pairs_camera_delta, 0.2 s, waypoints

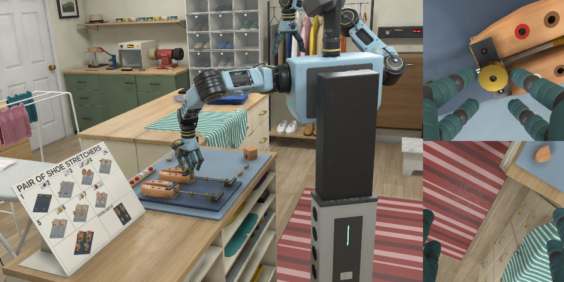R 357 -420 1979, 5 95 31, -99 8 -7, 112, tips 19 -66 131, 19 66 131, -19 66 131, -19 -66 131. L -87 109 1770, 5 95 31, -71 -18 68, 31, tips 19 23 131, 19 -24 131, -19 -23 131, -19 24 131. Base. Camera 1605, -5 -95 -31

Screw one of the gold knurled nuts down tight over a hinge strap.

R: position x=+0 y=+0 z=+0 rotation rx=+0.0 ry=+0.0 rz=+0.1 | L: position x=-18 y=+0 z=+4 rotation rx=-3.1 ry=-60.5 rz=-19.9 grip=-1 thumb thumb_x=+0 thumb_y=+0 thumb_z=+0 index index_x=+0 index_y=+1 index_z=+0 middle middle_x=+0 middle_y=+1 middle_z=-1 ring ring_x=+0 ring_y=+0 ring_z=+0 | base forward=+0 left=+1 turn_left=-0.1
